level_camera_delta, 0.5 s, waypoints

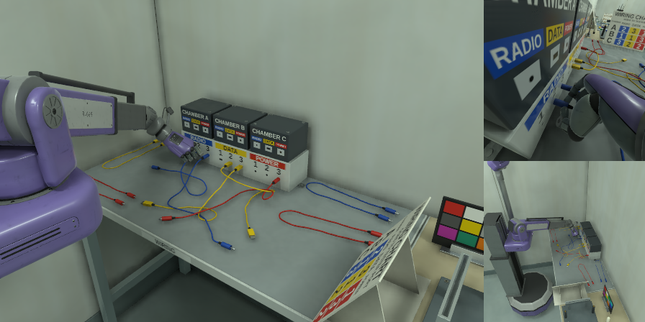R -182 639 1272, 30 87 40, 80 0 -60, 0, tips 16 37 103, 19 58 103, 7 33 70, -8 29 64, -17 31 56. Base. Camera 1423, -1 46 89, 100 2 0

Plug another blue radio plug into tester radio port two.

R504501505500500500500t504514491i504485490m500500500r500500498l501500501 B500500500
